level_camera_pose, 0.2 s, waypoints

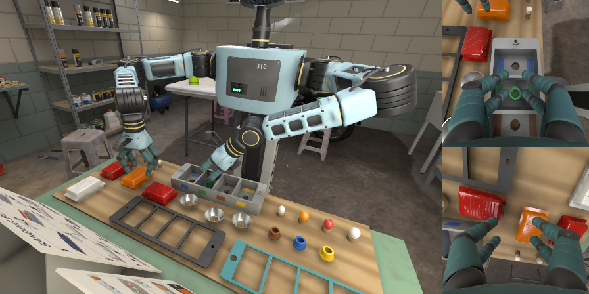R -242 378 557, 0 100 0, -98 0 22, 53, tips 19 -35 131, 19 34 131, -19 34 131, -19 -34 131. L -33 392 561, -57 79 24, 39 0 92, 19, tips 19 17 131, 19 -18 131, -19 -18 131, -19 19 131. Base. Camera 464, 2 47 89, 100 -4 0
R440595389500600500402500522053t500500500i500500500m500500500r500500500 L492598390443579524539500592019t500500500i500500500m500500500r500500500 B500500500

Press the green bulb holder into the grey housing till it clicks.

Rt500501500 L492598390443579524539500592012t500496500i500503500m500504500r500496500
